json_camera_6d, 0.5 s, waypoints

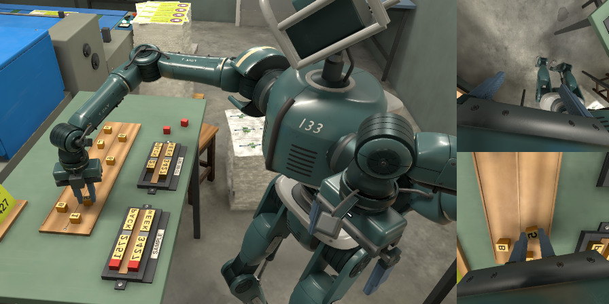R -395 128 977, -3 78 63, 98 -10 18, 23. L 173 156 534, -4 79 62, -50 -55 67, 110. Base. Camera 1639, 4 -79 -62
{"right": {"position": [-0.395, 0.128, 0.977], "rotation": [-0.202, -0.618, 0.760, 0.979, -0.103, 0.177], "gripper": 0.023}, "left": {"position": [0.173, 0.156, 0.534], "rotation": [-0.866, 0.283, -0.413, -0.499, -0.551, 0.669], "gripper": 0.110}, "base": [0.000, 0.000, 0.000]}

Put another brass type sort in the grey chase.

{"right": {"position": [-0.344, 0.071, 0.986], "rotation": [-0.116, -0.622, 0.775, 0.991, -0.017, 0.135], "gripper": 0.015}, "left": {"position": [0.173, 0.156, 0.534], "rotation": [-0.866, 0.283, -0.413, -0.499, -0.551, 0.669], "gripper": 0.110}, "base": [0.000, 0.000, 0.000]}
